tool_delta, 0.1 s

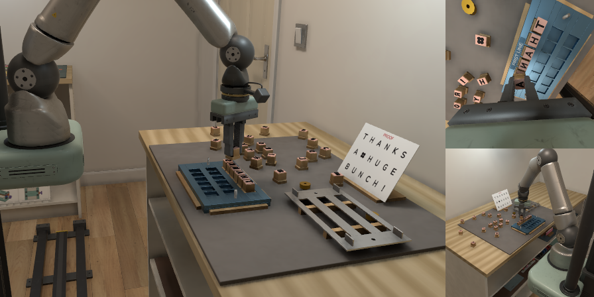R 35 326 1000, 0 100 0, -73 0 -69, 19. Base. Camera 411, 1 31 95, 100 -3 0

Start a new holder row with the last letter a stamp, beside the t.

R544546500500500528481 B500500500
